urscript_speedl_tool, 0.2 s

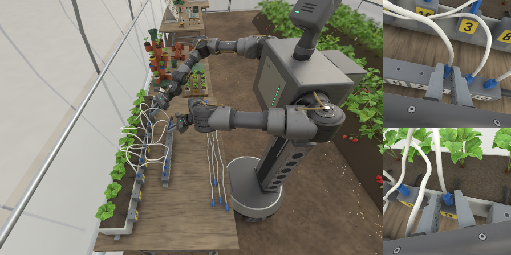R -284 761 810, -73 58 -35, -43 0 90, 23. L -167 806 695, -82 58 -1, -1 1 100, 12. Base. Camera 884, -3 75 66, 100 4 0

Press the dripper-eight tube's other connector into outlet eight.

speedl(in_tool([0.000, 0.000, 0.000, 0.00, 0.00, 0.00]), a=5) # right
rq_move(201) # right
speedl(in_tool([-0.037, -0.001, 0.024, -0.01, -0.04, -0.02]), a=5) # left
rq_move(255) # left
set_base([0.000, 0.000, 0.00])
